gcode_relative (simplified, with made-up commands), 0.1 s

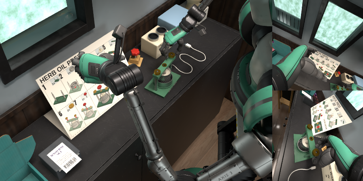R 318 -436 145, 1 0 -100, 86 50 1, 41, tips 15 19 124, 24 75 126, 6 75 125, -10 40 66, -21 39 59. L 494 65 545, 1 -84 -55, -100 -5 6, 96, tips 15 12 123, 21 -106 124, 4 -106 125, -13 -107 122, -28 -104 102. Base. Camera 275 698 1150, 12 -65 -75, -98 -19 0

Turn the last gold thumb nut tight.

T1 G91 G1 X0.0 Y0.0 Z0.0 A0.0 B-0.1 C4.7 S40.1
T1 M100 (index) 0.0 -1.5 0.0
T1 M100 (middle) 0.0 -1.0 0.5
